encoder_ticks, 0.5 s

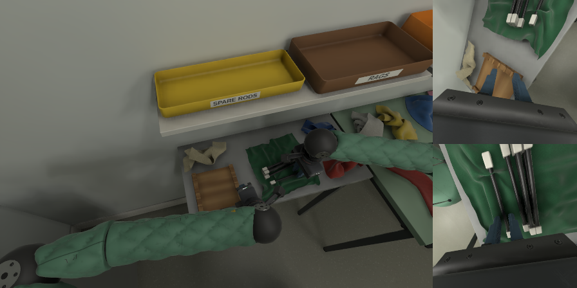R joints 79 45 -78 119 85 -98 -25, 664 -141 26, 0 0 -100, 99 12 0, 18. L joints 95 45 -96 139 52 -87 18, 615 87 74, 62 -5 -79, -78 -21 -59, 34. Torso joints 455. Base. Camera 417 211 748, 52 -9 -85, -21 -98 -3
2948,2564,1166,3402,3013,938,1767,18,3132,2556,958,3633,2641,1060,2258,34,455,0,0,2048

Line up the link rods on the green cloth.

2942,2564,1163,3402,3005,943,1767,18,3132,2556,958,3633,2641,1060,2258,34,455,0,0,2048
